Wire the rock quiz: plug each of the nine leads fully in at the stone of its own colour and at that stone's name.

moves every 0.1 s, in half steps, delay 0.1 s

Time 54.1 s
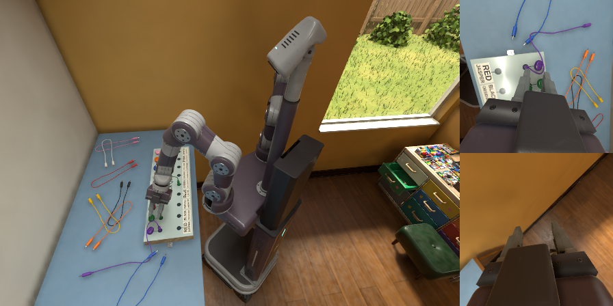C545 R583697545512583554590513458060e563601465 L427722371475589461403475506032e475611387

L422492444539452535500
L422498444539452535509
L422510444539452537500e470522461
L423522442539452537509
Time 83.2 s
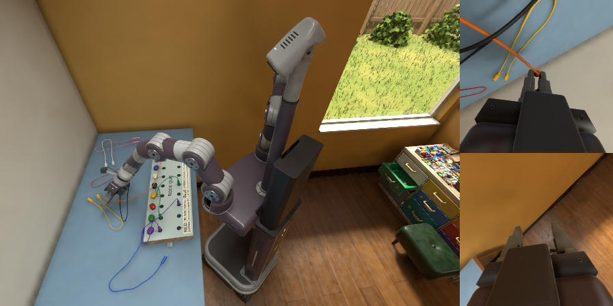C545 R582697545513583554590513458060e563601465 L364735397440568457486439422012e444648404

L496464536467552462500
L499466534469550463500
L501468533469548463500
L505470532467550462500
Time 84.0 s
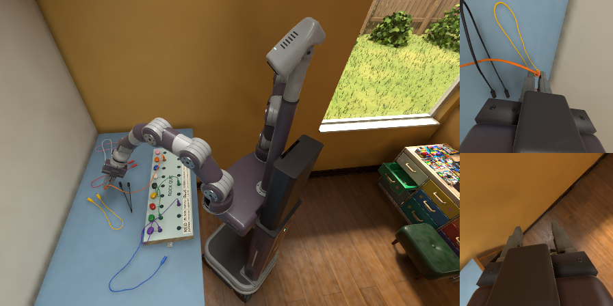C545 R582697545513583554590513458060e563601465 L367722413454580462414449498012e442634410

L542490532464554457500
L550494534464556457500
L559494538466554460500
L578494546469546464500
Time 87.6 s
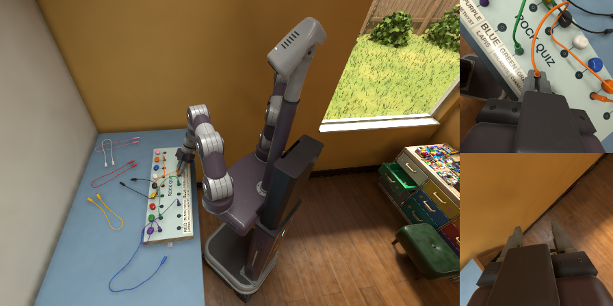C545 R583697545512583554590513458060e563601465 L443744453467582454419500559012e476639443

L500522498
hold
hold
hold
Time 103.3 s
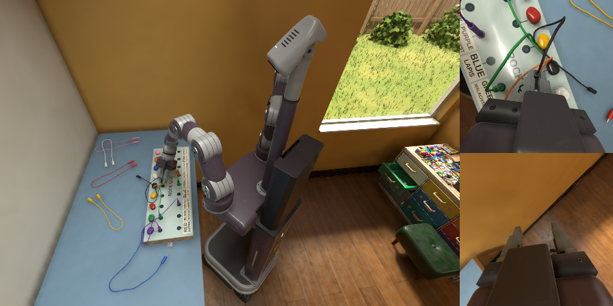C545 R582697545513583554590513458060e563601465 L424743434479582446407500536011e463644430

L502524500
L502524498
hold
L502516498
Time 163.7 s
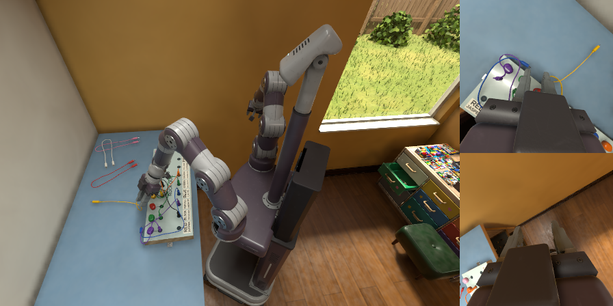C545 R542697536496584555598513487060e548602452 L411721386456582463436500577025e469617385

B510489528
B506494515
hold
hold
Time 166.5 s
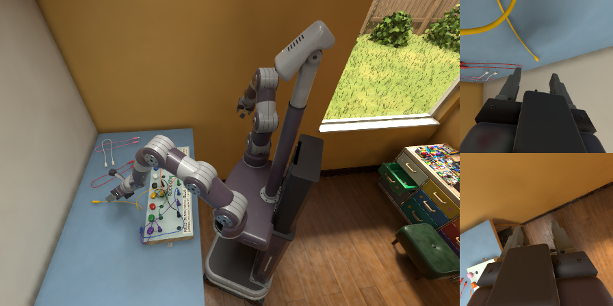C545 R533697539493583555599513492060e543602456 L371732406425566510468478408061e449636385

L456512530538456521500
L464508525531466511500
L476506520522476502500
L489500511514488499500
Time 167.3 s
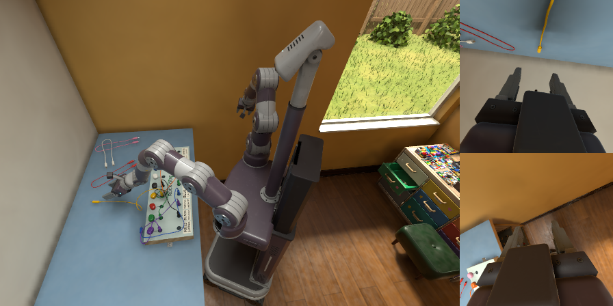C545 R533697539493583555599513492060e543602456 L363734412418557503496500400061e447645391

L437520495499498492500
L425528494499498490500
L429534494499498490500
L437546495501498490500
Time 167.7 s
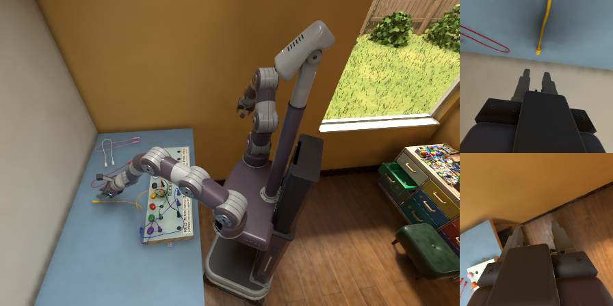C545 R533697539493583555599513492060e543602456 L351739411422562501498499400028e442653389

L446554496501498490500
L462552499501500492500
L478548500501500492500
L488536499
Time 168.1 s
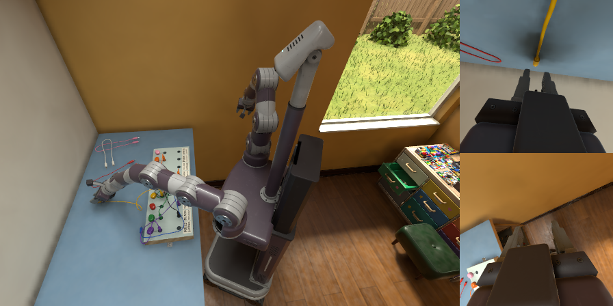C545 R533697539493583555599513492060e543602456 L341752410428569500499500400028e437675387

L496526498
L498516500
L500512500
L502508500500500500500
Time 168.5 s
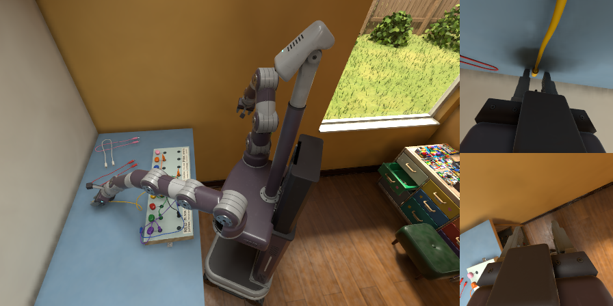C545 R533697539493583555599513492060e543602456 L340756410428569500499500400028e437681387

L500506498
hold
hold
hold
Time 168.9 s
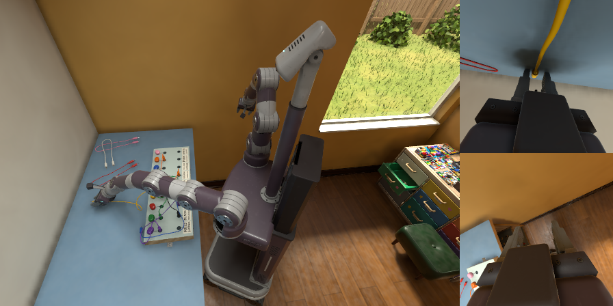C545 R533697539493583555599513492060e543602456 L340756410428569500500500400028e437682387

L502500496501500508500
L504496496499500516500
L506496498500500520500
L506496500502500520500
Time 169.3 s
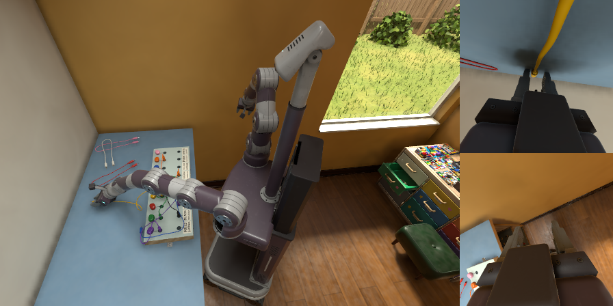C545 R533697539493583555599513492060e543602456 L340756410421562500500499400028e437680388

L506500501
L506506500
hold
hold
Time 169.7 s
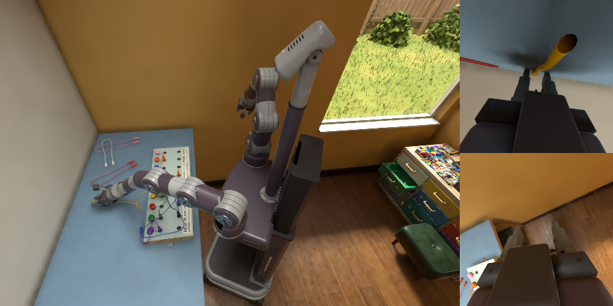C545 R533697539493583555599513492060e543602456 L340756410418557500500500400028e437680388

hold
L504504500500500498472
hold
hold
hold
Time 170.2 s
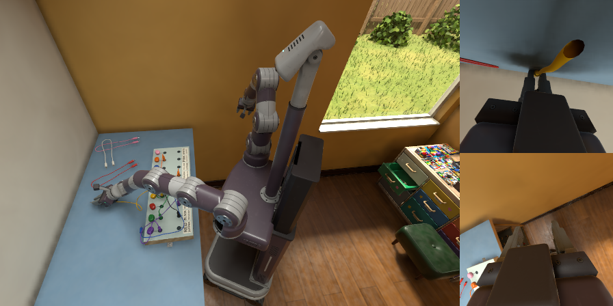C545 R533697539493583555599513492060e543602456 L340756410418557500500499400011e438680389

hold
hold
L510474503496506496500
L521446512488514495500
L545432536473528490500
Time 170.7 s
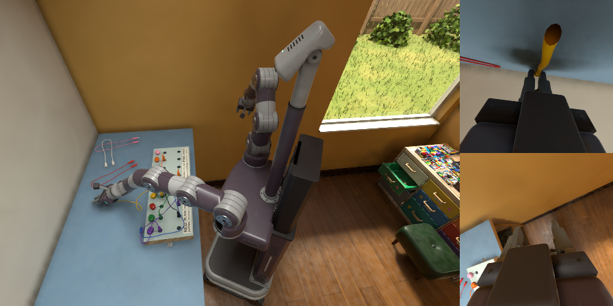C545 R533697539493583555599513492060e543602456 L342751412419558502495496400011e438673389

L573442556459542485500
L584454567454546484500
L582464567456542484500
L574470564463538485500
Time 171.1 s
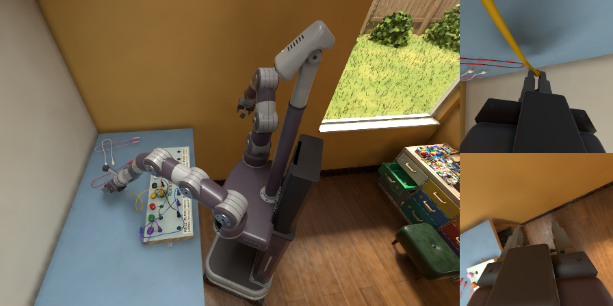C545 R533697539493583555599513492060e543602456 L357742425426567505465469412011e444656396

L567472559467534487500
L565472555469532489500
L563472555469532489500
L563472557467532489500
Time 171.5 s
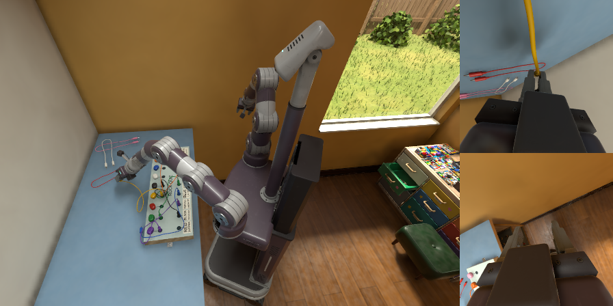C545 R533697539493583555599513492060e543602456 L369737435433574505446456429011e449650401

L563468561467534489500
L570466566465536487500
L574464570463538485500
L579458576461540485500
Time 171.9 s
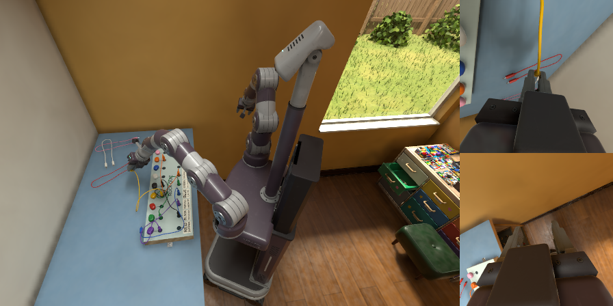C545 R533697539493583555599513492060e543602456 L384730450441581501425446461011e459645409

L581456582458542483500
L583456583456544484500
L587458579456546484500
L594468568454548482500
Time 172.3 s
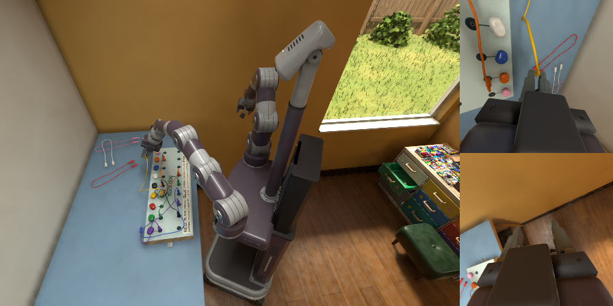C545 R533697539493583555599513492060e543602456 L401721467449586491414449503011e468649419

L603478552450550482500
L610492521448552482500
L614500495448552480500
L613510479446552478500
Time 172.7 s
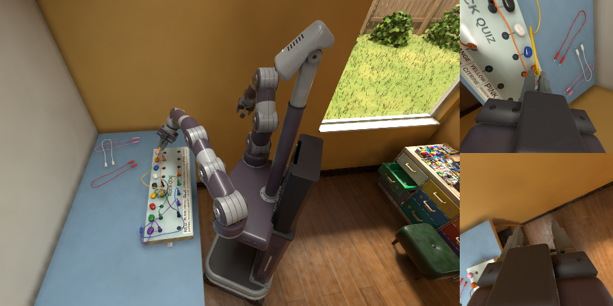C545 R533697539493583555599513492060e543602456 L422719473454586478419469549011e478653426

L604524475448550480500
L581554479458540483500
L551580486471528488500
L525580492483516493500
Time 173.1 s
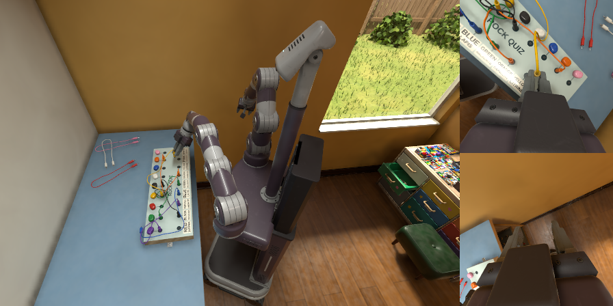C545 R533697539493583555599513492060e543602456 L439730469455582465435497576011e486656430

L510558497494508497500
L504530498
hold
hold
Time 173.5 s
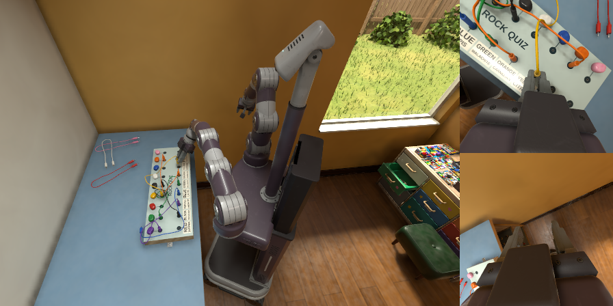C545 R533697539493583555599513492060e543602456 L440738469455582464438500578011e486661431

hold
hold
L503508494
L505516492
L505516494
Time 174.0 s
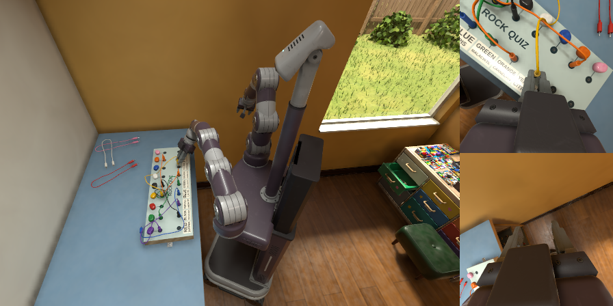C545 R533697539493583555599513492060e543602456 L440740469455582464438500578011e486661431

L502512498
L502510498
L500510498
L500508498
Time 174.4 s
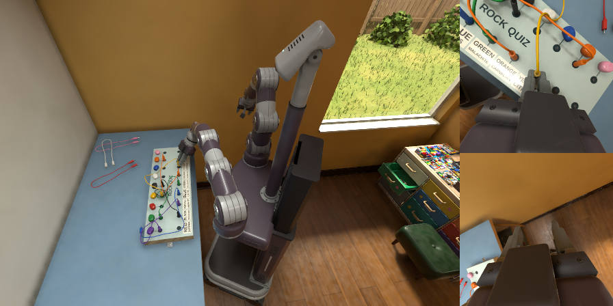C545 R533697539493583555599513492060e543602456 L441742469455582464438500578011e486663432

L502508498
hold
hold
hold
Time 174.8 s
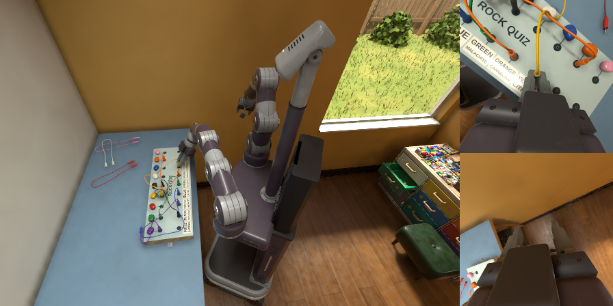C545 R533697539493583555599513492060e543602456 L441744469455582464438500578011e486664432

L502510498
L502518498
L502522498
L502524498
L502518498
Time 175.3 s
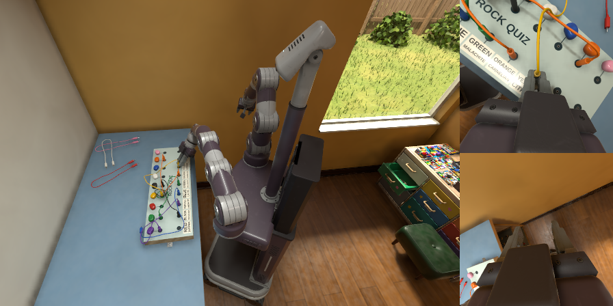C545 R533697539493583555599513492060e543602456 L441745469454581464438500578011e486667432

hold
hold
L502508498
L502498498
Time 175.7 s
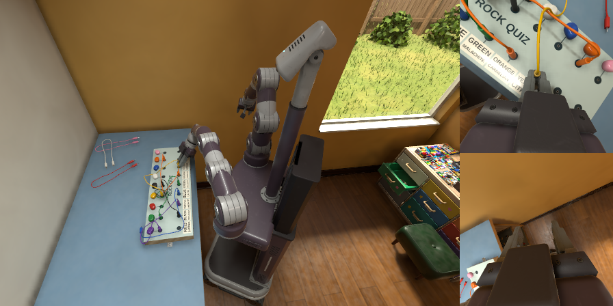C545 R533697539493583555599513492060e543602456 L441745469454581464438500578011e486667432

hold
L502496498
hold
hold
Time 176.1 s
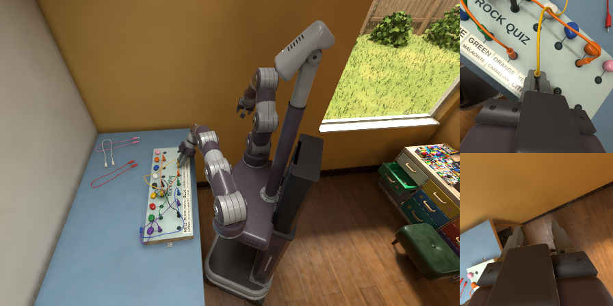C545 R533697539493583555599513492060e543602456 L441745469455582464438500578011e486666432

L502496498500500500514
hold
hold
hold
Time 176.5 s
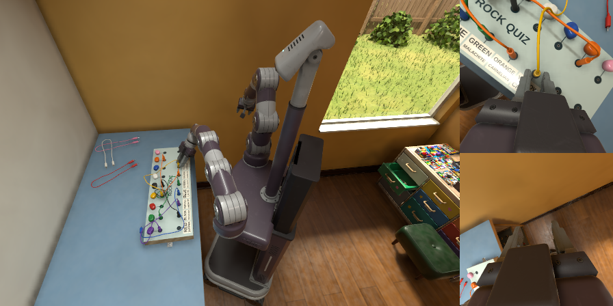C545 R533697539493583555599513492060e543602456 L441745469455582464438500578025e486665432

L506484501504500500500
L517458511510504503500
L525426514517502511500
L525400508524496520500
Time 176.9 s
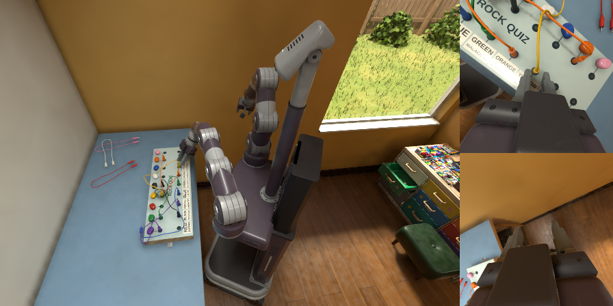C545 R533697539493583555599513492060e543602456 L443737471452582470439493579025e489655431

L517400489526488528500
L507424463529482536500
L497450440529476538500
L493468420527476536500
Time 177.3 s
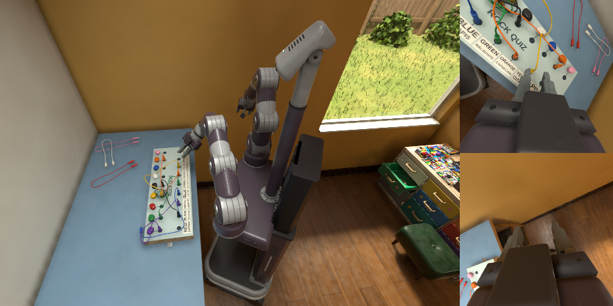C545 R533697539493584555599513492060e543602456 L445721465436574480436462567025e495636424

L490480408527478532500
L488486401530482526500
L485490395532482519500
L487494393533482515500
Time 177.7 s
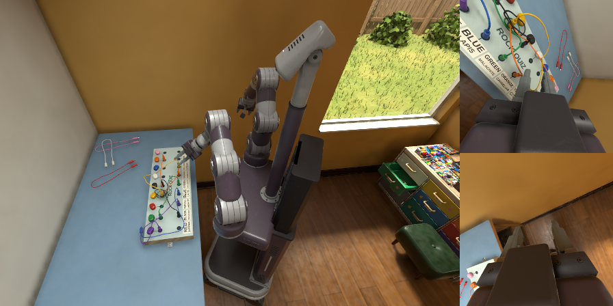C545 R533697539493584555599513492060e543602456 L443718445425565486438438547025e496624415

L485498391537482509503
L485500387540480503500e479462446
L484502381544472496500e477460438
L486504379547466490500e470462428
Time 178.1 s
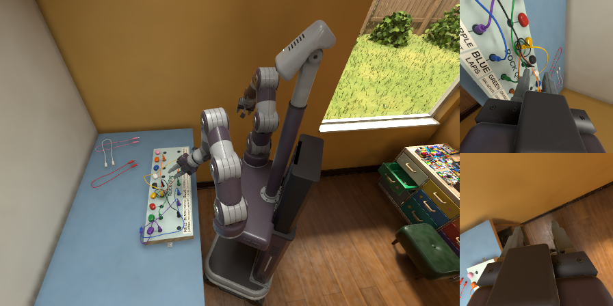C545 R533697539493583555599513492060e543602456 L439718422424565494435426518028e493616403

L486506379549458484500e469464420
L486504383549450482500
L485506391547442480500
L486508401545438482500
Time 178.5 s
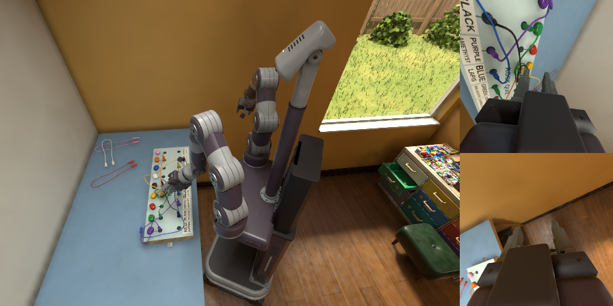C545 R533697539493584555599513492060e543602456 L436719399435576496429437469028e487609385

L489510411541436485500
L489510419539436489500
L488512423540434493500
L488512427538432495500
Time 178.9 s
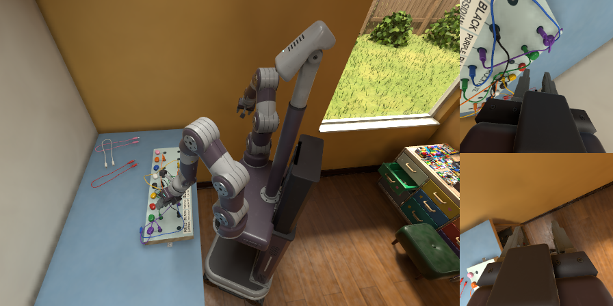C545 R533697539493583555599513492060e543602456 L434722381445583493449460424028e485608373

L488510431536432497500
L489510435536434499500
L491514439536434501500
L491520445534436503500
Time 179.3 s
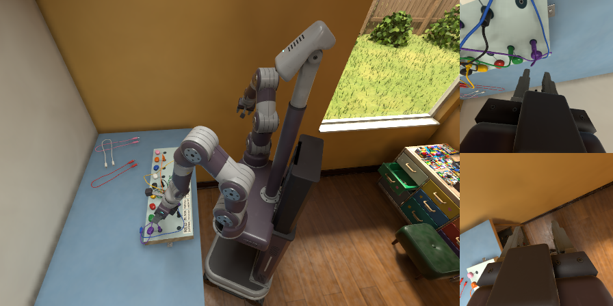C545 R533697539493583555599513492060e543602456 L432724368450586491491485402028e486610365

L494528456528446504500
L496534472518464502500e487528491
Re500500498 L499528488508480503500e484524499
L498514496e490510503
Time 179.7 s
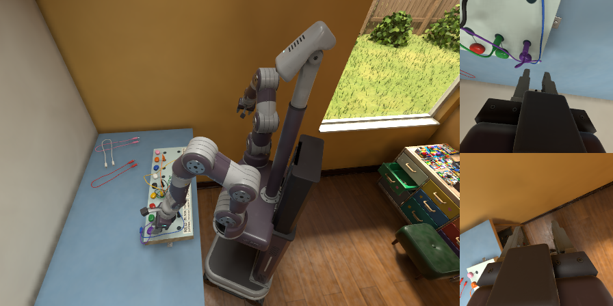C545 R533697539493583555599513492060e543602456 L432730362452587491518500402028e486615362

Le496502502
hold
hold
L502514496500500500490
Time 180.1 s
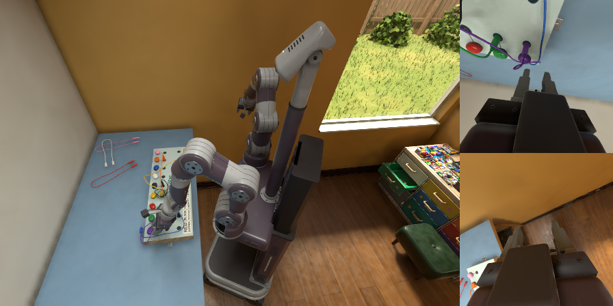C545 R533697539493583555599513492060e543602456 L431731362451586490520500402028e484617362

L501528494
L500544494
L500554498
L500550500
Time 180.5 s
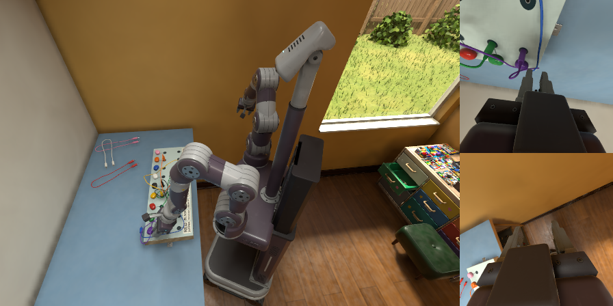C545 R533697539493583555599513492060e543602456 L431740361451587490520500402018e480624363

L502536500500500500500
L502522500
L502512500
L500504500
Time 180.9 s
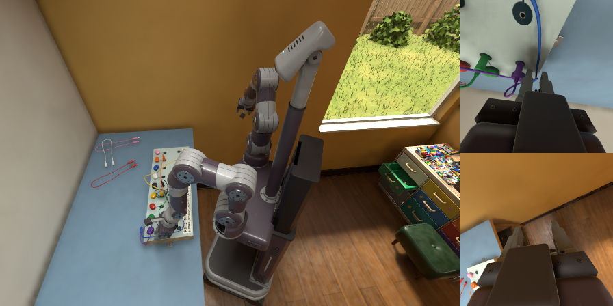C545 R533697539493583555599513492060e543602456 L431745361451587490520500402018e477629363

hold
hold
L500500498500500500482
hold
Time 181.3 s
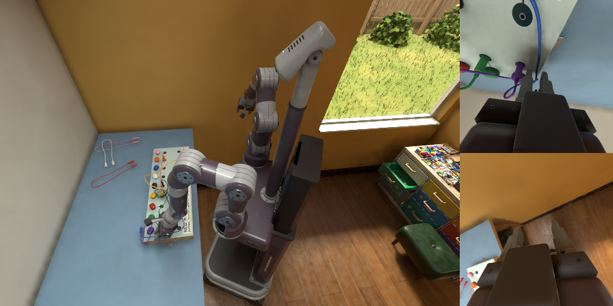C545 R533697539493583555599513492060e543602456 L431746361451587490520500402003e477629363

hold
hold
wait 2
L496480498
L492458495
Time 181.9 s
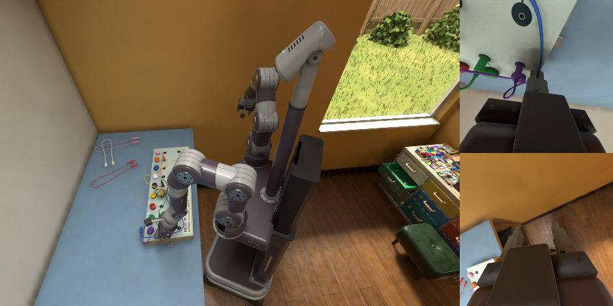C545 R533697539493583555599513492060e543602456 L431744361451587490520500402003e478628363

L487438489
L485424487
L485412489
L486406495
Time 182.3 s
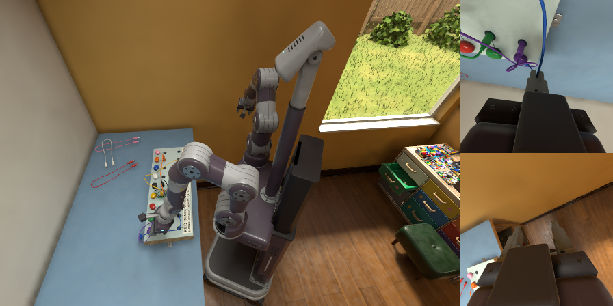C545 R533697539493583555599513492060e543602456 L428729359451587490520500402003e484616360

L488406501
L491406507
L491414511
L491424513
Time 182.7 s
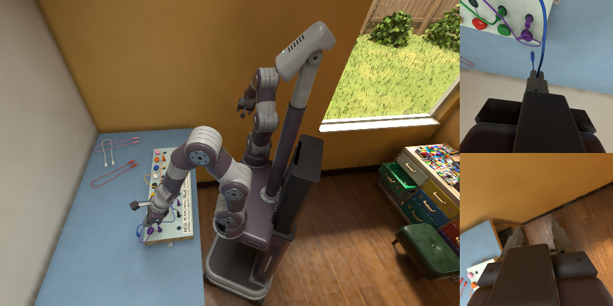C545 R533697539493583555599513492060e543602456 L426710360451587490521500402003e490601360

L491440515
L491454515
L493470513
L497486506
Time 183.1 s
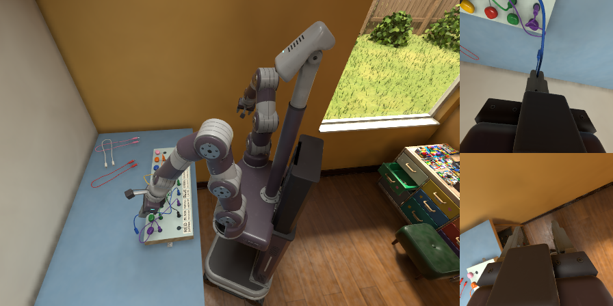C545 R533697539493583555599513492060e543602456 L425700362452587489521499402003e496597359

hold
L500500498500500502500
hold
hold
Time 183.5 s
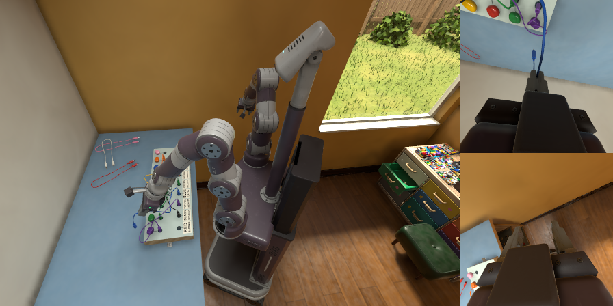C545 R533697539493583555599513492060e543602456 L425700363451586489521500402003e497597359

hold
hold
hold
hold
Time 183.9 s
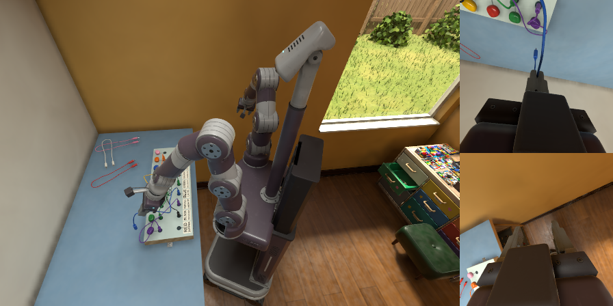C545 R533697539493583555599513492060e543602456 L425700363451586489521500402003e497597359

hold
hold
hold
hold
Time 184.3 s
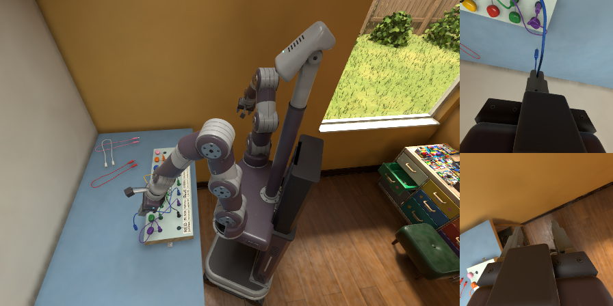C545 R533697539493583555599513492060e543602456 L425700363451586489521500402003e497597359

hold
hold
L494498500
L465500509500498500500
L431504518500494500500
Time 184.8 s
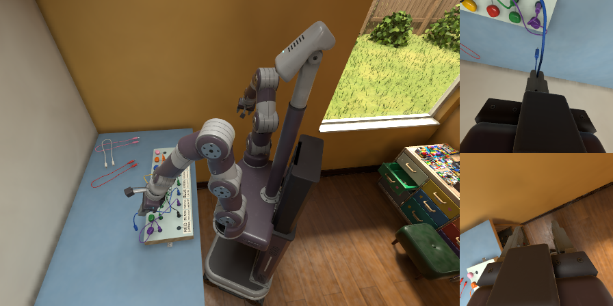C545 R533697539493583555599513492060e543602456 L424700363451586489521500402003e494598360

L408512526500490500500
L398516533500490500500
L397522537500490502500
L399528539500490502500
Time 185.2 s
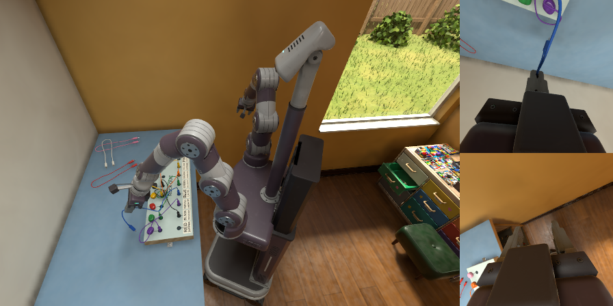C545 R533697539493583555599513492060e543602456 L405703369453587486527499404003e476604366

L403538538500490502500
L408548534500492504500
L422558527500492504500
L439562519502492502500
